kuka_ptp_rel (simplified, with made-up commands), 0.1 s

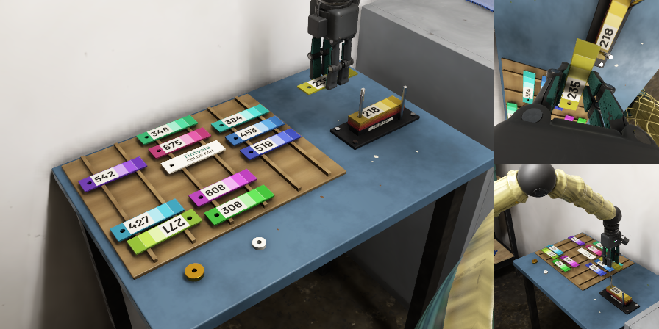R joints 139 50 5 92 -53 -52 106, 710 -607 926, 0 1 -100, -98 19 0, 35. Torso joints 662. Base. Camera 133 187 1500, 55 -53 -64, -71 -70 -3

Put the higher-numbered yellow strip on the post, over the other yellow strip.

PTP_REL {A1 1.64, A2 1.59, A3 -1.56, A4 0.03, A5 -0.87, A6 -0.45, A7 -1.17}
GRIP(29.5)
SET_torso({t1 0.9})
